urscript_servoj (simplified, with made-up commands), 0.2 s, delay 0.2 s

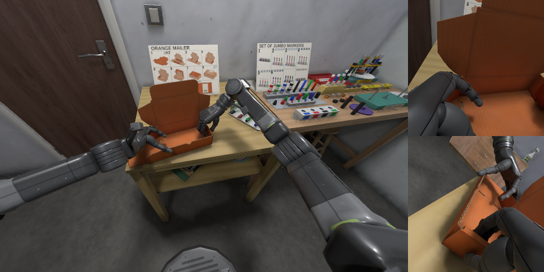R joints 77 24 -47 57 97 -94 -76, 588 -137 834, 2 11 -99, -23 97 10, 8, tips 17 33 124, 23 56 123, 6 55 123, -11 46 59, -22 42 51. L joints 80 46 -83 114 27 -47 118, 562 51 849, 22 -71 -67, -97 -25 -5, 96, tips 30 30 113, 21 -65 126, 3 -128 120, -15 -129 111, -36 -119 90. Torso joints 184. Base. Head -12 36. Camera 153 -16 1268, 68 -17 -71, -21 -98 4
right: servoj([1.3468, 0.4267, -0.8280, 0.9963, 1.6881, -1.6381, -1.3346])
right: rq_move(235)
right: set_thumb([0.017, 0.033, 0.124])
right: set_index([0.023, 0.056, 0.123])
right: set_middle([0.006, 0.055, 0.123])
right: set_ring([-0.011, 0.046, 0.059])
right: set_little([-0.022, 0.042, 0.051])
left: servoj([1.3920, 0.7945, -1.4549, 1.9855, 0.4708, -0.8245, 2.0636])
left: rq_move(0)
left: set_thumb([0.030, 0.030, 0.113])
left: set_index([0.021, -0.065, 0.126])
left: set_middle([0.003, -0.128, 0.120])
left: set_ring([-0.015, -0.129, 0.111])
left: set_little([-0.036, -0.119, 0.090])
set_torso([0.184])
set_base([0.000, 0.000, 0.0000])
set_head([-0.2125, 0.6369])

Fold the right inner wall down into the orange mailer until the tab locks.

right: servoj([1.3392, 0.4327, -0.8040, 0.9880, 1.7147, -1.6539, -1.2938])
right: rq_move(255)
right: set_thumb([0.017, 0.049, 0.118])
right: set_index([0.022, 0.053, 0.123])
right: set_middle([0.006, 0.053, 0.122])
right: set_ring([-0.010, 0.045, 0.059])
right: set_little([-0.021, 0.041, 0.051])
left: servoj([1.3576, 0.7985, -1.4557, 1.9921, 0.3889, -0.8220, 2.0805])
left: set_thumb([0.008, 0.028, 0.114])
left: set_middle([0.004, -0.120, 0.124])
left: set_ring([-0.015, -0.129, 0.112])
set_torso([0.182])
set_base([0.000, 0.000, -0.0005])
set_head([-0.2113, 0.6372])
